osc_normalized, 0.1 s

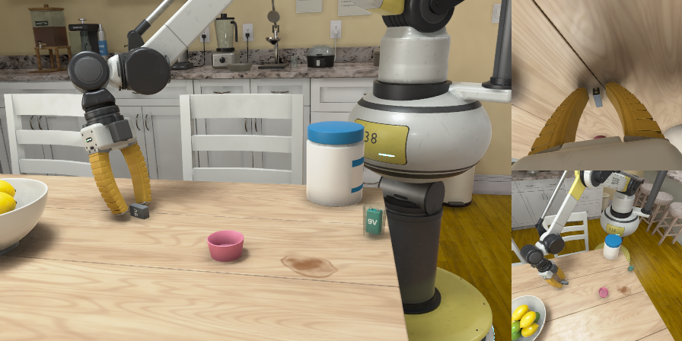R 679 -176 15, -8 28 -96, -97 -26 0, 36. Camera 1003 594 327, -61 -74 -29, -77 64 -3

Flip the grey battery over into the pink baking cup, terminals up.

[0.002, -0.005, -0.001, 0.054, 0.020, 0.000, 0.37]
